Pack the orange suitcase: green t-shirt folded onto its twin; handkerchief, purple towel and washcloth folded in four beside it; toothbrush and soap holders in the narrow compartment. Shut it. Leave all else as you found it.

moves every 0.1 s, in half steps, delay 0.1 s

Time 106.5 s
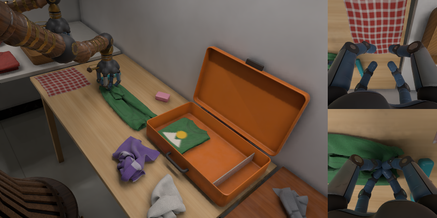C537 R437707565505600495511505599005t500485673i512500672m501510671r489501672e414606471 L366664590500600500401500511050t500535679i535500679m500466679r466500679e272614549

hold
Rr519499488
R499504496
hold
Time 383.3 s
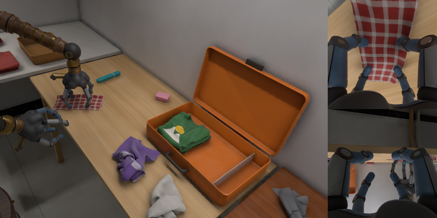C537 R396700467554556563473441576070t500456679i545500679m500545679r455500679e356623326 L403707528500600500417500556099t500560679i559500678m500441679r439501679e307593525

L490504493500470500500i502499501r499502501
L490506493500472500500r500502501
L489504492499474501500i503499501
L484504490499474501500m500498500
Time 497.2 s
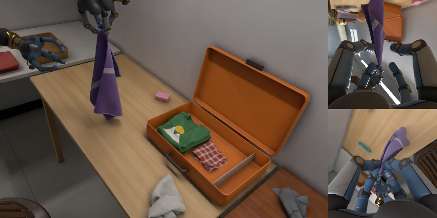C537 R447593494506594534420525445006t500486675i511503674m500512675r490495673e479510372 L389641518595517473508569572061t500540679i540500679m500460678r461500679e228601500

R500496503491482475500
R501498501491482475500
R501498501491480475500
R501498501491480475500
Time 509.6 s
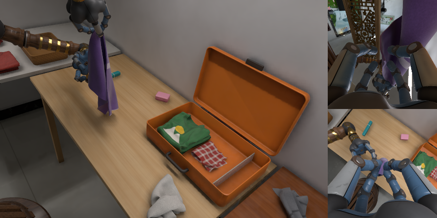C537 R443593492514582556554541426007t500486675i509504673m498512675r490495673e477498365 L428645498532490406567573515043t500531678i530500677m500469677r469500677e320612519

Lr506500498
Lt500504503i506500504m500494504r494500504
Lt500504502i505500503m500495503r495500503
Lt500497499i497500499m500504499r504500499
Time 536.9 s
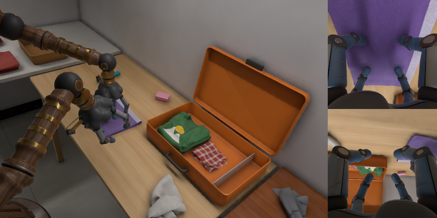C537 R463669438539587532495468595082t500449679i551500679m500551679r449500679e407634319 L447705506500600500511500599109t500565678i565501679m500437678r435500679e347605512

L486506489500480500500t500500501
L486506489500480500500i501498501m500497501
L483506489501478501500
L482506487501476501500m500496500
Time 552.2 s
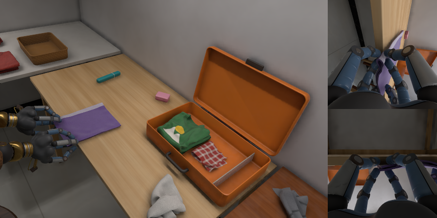C537 R414710452566540563472435571024t500479679i526500679m500522679r478500679e375635315 L386710487576541551484435575021t500520678i521500677m500480677r480501677e254627492

R496502501500498500500i495500500m500497500r503500500 L500502494500502500500i496500500
Ri495500500 Lt500493496i489500494m500511494r511499494
Rt500505498i494500497m501493497r507500497 Lt500485491i478500487m500522487r523499487
Rt500511494i486500492m501484491r516500491 Lt500481488i473500482m500528482r529499481
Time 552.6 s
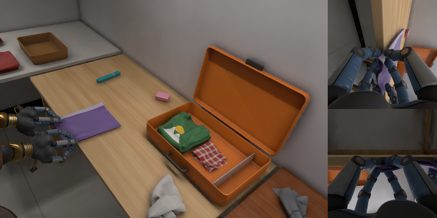C537 R413710453565540564471435570018t500482679i521500679m499520680r481500680e375635315 L386710486577541550486435575015t500517678i518500678m500482678r482501678e255626492

Rt500518490i477500485m501473483r526500483 L500500500t500481489i473501482m499526483r528499481
Rt500520487i473500481m500468478r530500479 Lt500482489m499526483r528499481
Ri477501484
Ri481503486
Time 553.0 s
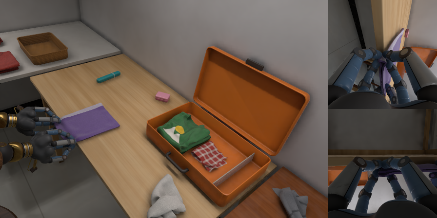C537 R413710453565540564471435570010t500488676i510497673m499517678r486501677e375635315 L386710486577541550486435575008t500514676i515499676m501487675r486502676e255626492

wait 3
R501492499499500501500 L501492501499500501500
R503484500497500503500 L501482501497500503500
R504474501496500504500 L504474504496500504500
R506466503496500507500m501469479 L506468506494500506500m498525483
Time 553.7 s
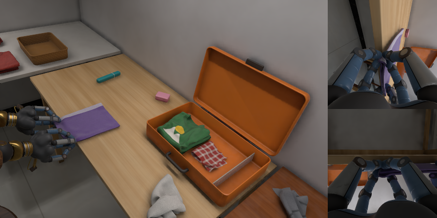C537 R413709453565542564471436571010t500488676i509497673m499517678r486501676e376635314 L386709486576542549486436576005t500512675i514499676m502488675r486503676e254626494

R507460504494500508500e510494493 L507460507493500507500
R510454507493502510500 L507454507493498510500
R513448510492502511500 L510448510492498511500e500482523
R514446508490500513500 L514446511489498511500
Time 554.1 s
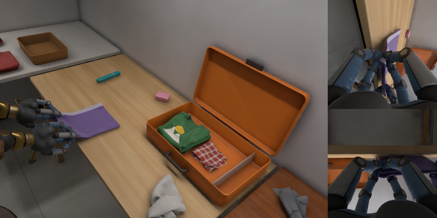C537 R415701454562549561476437574009t500488676i510497673m499517678r486501676e378633312 L388701487573549547490439579005t500512675i515499676m502488675r487503676e254622499

R518446510490500516500 L517446511487498513500
R521448513492498517500 L520448511487498513500
R523448514490498518500 L520446514484498513500
R525446511489498517500 L523446511484500513500
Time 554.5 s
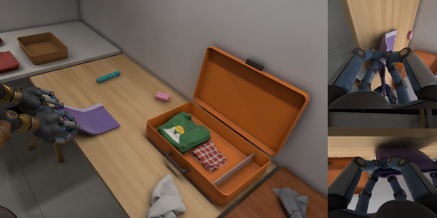C537 R419689457555560558483440578010t500487676i510497673m499516678r486501676e385630313 L392689490567560543494446584005t500512675i515499676m502488675r487503676e256617505

R525446511489496517500 L523448511484498513500
R527448513489496517500 L521448510483498514500r526497482
R525450511489496517500 L520448508484498516500i473501482
R525448508489496517500 L520448508486496514500
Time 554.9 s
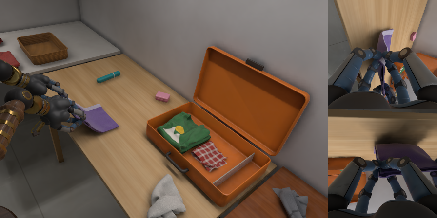C537 R424679460545572553489446583009t500487676i510497673m500516678r486501676e394626318 L397678492560572536498457590005t500512675i515499676m502487675r487503676e263610512

R530448507487496516500 L521448504484494513500
R533448507487494516500 L523448503484494513500e547482513
R535448507486492517500 L524448499486492514500
R540448506484490516500 L527448496484490516500
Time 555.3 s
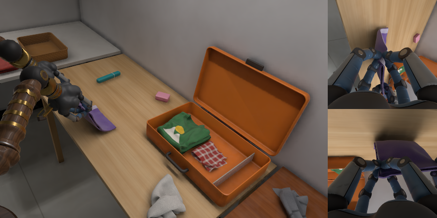C537 R430668462533582547492453588009t500487677i510497673m500516678r486501676e406620325 L402667493551581529499468595005t500511675i515499676m502487675r487503676e272605517

R542448506484488516500 L528448491483488514500
R542450503484486516500 L527450487483486511500
R542450500486486514500 L525450486484486510500
R541450499486486511500 L523452483484486510500
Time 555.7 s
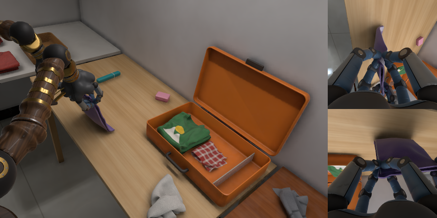C537 R439657463519590539489463592009t500487677i510497673m499516677r486501676e420608332 L408657491539589522493479598004t500511675i515499676m503487676r487503675e285601518

R538454496486484511500 L521454479484486510500
R535456493487484510500 L520456475486484509500
R534458489489486508500 L517458472487484507500
R530462484490486507500 L514462469489486506500
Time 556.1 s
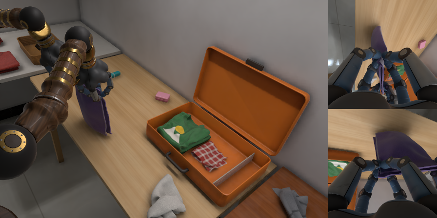C537 R447647462507595531481471594009t500487677i510497673m499516677r486500676e430596338 L413647486530594515483490598004t500511675i515499676m503487676r488502675e297598516

R528462483490484507500 L514462463489484506500m497526482
R528462480490482507500 L514464458490482504500
R530462479490482504500 L517464455490482504500
R531464477492482503500e524454513 L518466453490482504500
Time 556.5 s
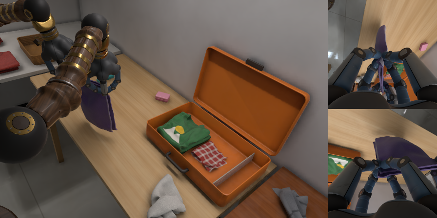C537 R454638458498597524471477593009t500487677i510497673m499515677r486500676e435587340 L416638478524596510471498596004t500511675i515499676m504487676r488502675e307596513

R533466476490480501500e523452511 L520466449492482503500
R532468473490480501500 L520466446492482503500
R531468472490480501500 L518468445492480503500
R530470473492480500500 L520472443493480501500e548484474
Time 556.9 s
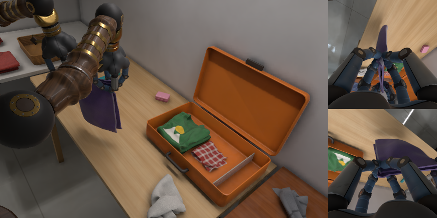C537 R461631452493598516458482589009t500487677i510497673m498515677r486500676e440577341 L421631467520598506457503590004t500511675i515499677m504487676r488502675e318594507

R530474473492480500500 L523474443493480501500e549464487
R530476473492478500500 L523476443493480501500e549462487
R528478475493478499500 L523478443494480500500e545478474
R527482473496480499500 L521482442496480499500e544474476
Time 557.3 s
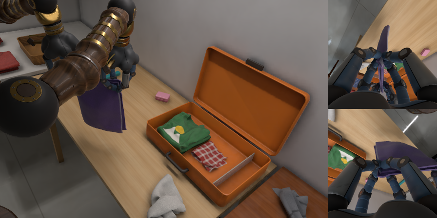C537 R468626446490599509444487582009t500487677i510497673m498515677r486500676e443570341 L427626453518598504443507582004t500511675i515499677m504487676r488502675e329588502

R525482472496480499500 L520484441496480499500e542466480
R523484472494478497500 L520486441494480500500e542474472
R523486472496478496500 L521486439496480499500
R521486470497480497500 L521488439496480499500
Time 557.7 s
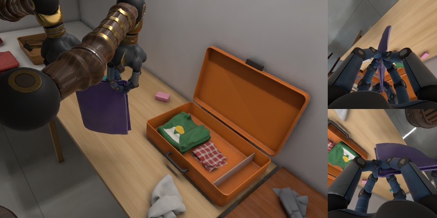C537 R474622439490599504431490571008t500487677i510497673m498515677r486500676e445565339 L432622440517599504431509572004t500511675i515500677m505487676r488501675e339582496

R520488469496478499500 L521488436496478499500
R517488469497478497500 L521490436497478497500
R516490470497480497500 L520490438497480497500
R516490470497480497500e504482490 L518492442499482499500
